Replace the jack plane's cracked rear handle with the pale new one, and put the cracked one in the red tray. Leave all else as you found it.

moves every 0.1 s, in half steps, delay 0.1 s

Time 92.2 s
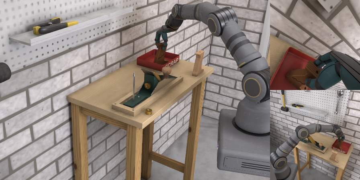C527 R537648662500600499449500586024t513520604i520558605m506558605e580590569

Rt500490500i500510500m500511500
Ri500508500
Ri500504500
Ri500502500
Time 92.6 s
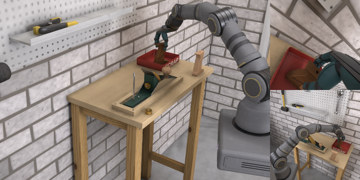C527 R537648662500600499449500586044t513511604i520568605m506568605e580590569

hold
Rm499500500
R500498500
R500496500
R500494500
R500486500
R498472499
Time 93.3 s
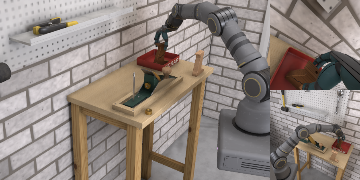C527 R537647662500600500449500586045t513510604i520568605m505569605e580590569

R501450498
R502428497
R525424486500496500500
R556440467500484500500
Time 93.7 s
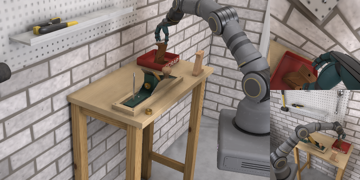C527 R537637661500600500449500586045t513510604i520568605m505569605e581588567

R591464447500474500500
R613484434500468500500
R622498425500466500500
R625508423498462499500
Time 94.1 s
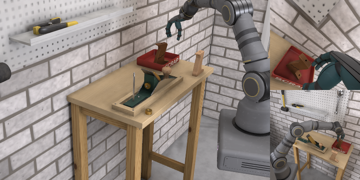C527 R554632652499600500436500577045t513510604i520568605m505569605e593576558

R619514426498462499500
R608516433498464499500
R589516446498472499500
R567514460498478499500
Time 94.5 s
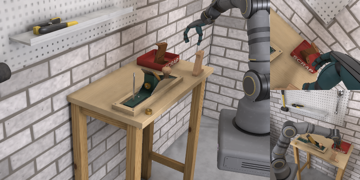C527 R573635640500600500421500562045t513510604i520568605m505569605e603570551

R541510475498486499500
R519506487
hold
hold
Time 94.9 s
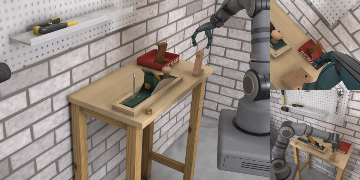C527 R579636637500600500418500557045t513510604i520568605m505569605e605569549

R500498500500500500500
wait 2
R496514505500498500500t500503500i500497500m500497500
R494530508500494500500t500504500i500498500m500499500
R493544510t501511499i499495499m500496499
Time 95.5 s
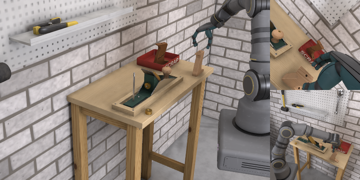C527 R579638637500600500417500556042t513512604i520566605m505567605e605570550

R494550508500494500500t500503500i500499500m500499500
R496548505t500498500
R497544500
R498528499
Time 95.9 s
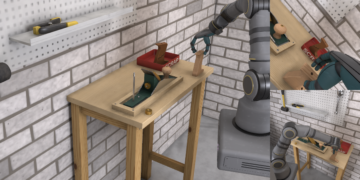C527 R578646638500600500416500554039t513514604i520565605m505566605e604571554

hold
hold
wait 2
Rt500505500i500494500m500495500
Rt500511500i500489500m500489500
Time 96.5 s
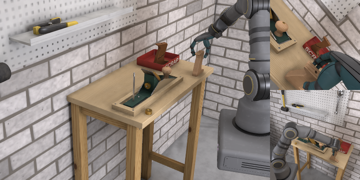C527 R578648638500600500416500554040t513513604i520565605m505566605e604572554

Rt500511500i500488500m500488500
Rt500510500i500495500m500493500
Rt500499500i500497500m500495500
Rt500502499i499497499m500498499
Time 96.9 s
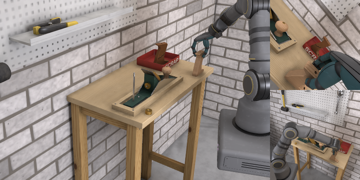C527 R578648638500600500416500554021t513522605i520556606m505556606e604572554

Rt501510497i499493498m500495497
Rt502519494i499491497m500493496
R499492502t502520494m500493497
R497476500i498490497m500492497
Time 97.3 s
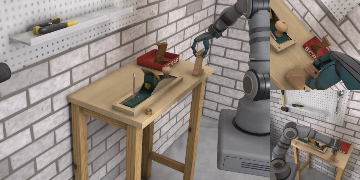C527 R578648638500600500416500554019t513522604i520554605m505554604e604572554

R492456494
R479438482
R462426464i499490497
R440420444
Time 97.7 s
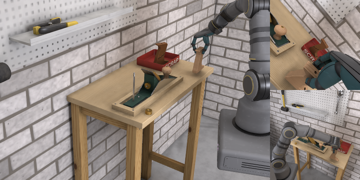C527 R576640637500600500416500554018t513523604i520554605m506554604e604570550

R426418428500502500500
R416418419
R411422415
R407432410
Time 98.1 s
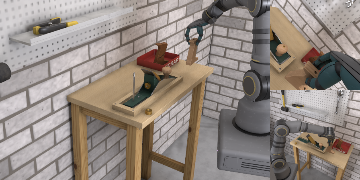C527 R564627625500600500416500554018t513523604i520554605m506554604e606566537

R402444406
R400458402
R399466401500502500500
R397472400
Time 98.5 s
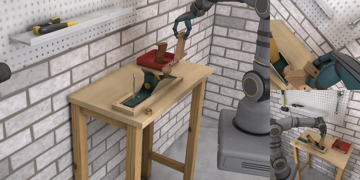C527 R548618609500600500416500555018t513523604i520554605m506554605e608565527

R394474400
R394478400499502502500
R396482399
R396488399
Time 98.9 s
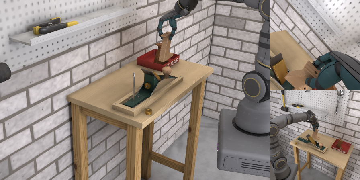C527 R530614592500600500417500556018t513523604i520554605m506554604e608565524

R394492398
R394494398
R398494403499502502500
R408496413
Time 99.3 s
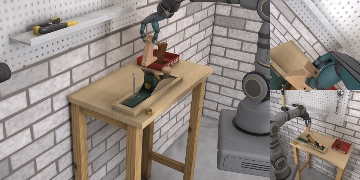C527 R513612575500600500417500556018t513523604i520554605m506554605e604565526

R426498428
R445498447
R465498467
hold
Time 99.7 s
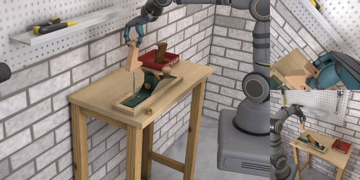C527 R501612563500600500418500557018t513523604i520554605m506554605e599566529

R494500495
hold
hold
hold
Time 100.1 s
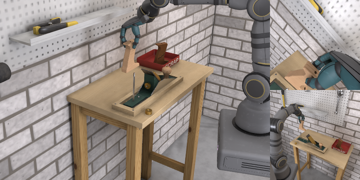C527 R499612561500600500418500557018t513523604i520554605m506554605e598566530

R509500494498500499500
R519500487
R525504483496500499500
R525506483
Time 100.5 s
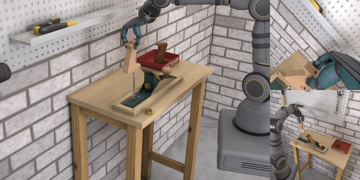C527 R501612560500600499418500557018t513523604i520554605m506554605e601565528

R515508489
R508506496
hold
R500502503
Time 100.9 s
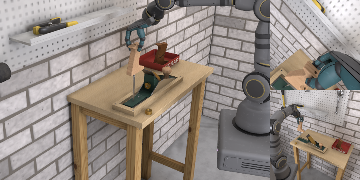C527 R504613558500600498418501557018t513523604i520554605m506554605e602565526

R499500504
R498500503
hold
R497500498
R500498497
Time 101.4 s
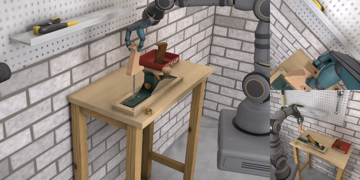C527 R503613558500600498418501557018t513523604i520554605m506554605e602565526

R502498497
hold
R503500502
hold
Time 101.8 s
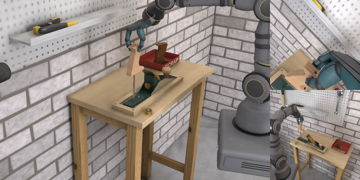C527 R504613558500600498418501557018t513523604i520554605m506554605e603565526

R499500504
R498502503
R496504502
R497508500
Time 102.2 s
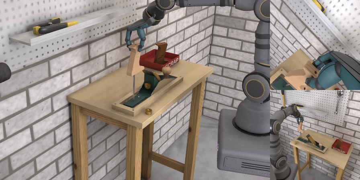C527 R504613558500600498418501557018t513523604i520554605m506554604e602565526

R500510500
hold
hold
R499508502
